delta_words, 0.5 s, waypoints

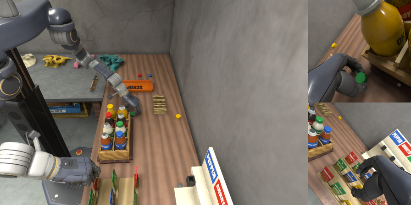R -208 590 285, 0 100 -1, 91 0 42, 37, tips 15 21 125, 23 73 125, 6 73 126, -10 40 66, -21 39 60. L -106 819 823, 0 100 0, -92 0 40, 23, tips 15 -27 124, 24 -65 125, 6 -66 125, -9 -40 62, -21 -39 56. Base. Camera 834, 2 66 75, 100 -4 0

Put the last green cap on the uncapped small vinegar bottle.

R right 0 open 1t500501500i500500500m500501500r500500500l500500500 L up 78 near 1 cw 4 close 15t501485496i499508498m500505498r499499494l500499496
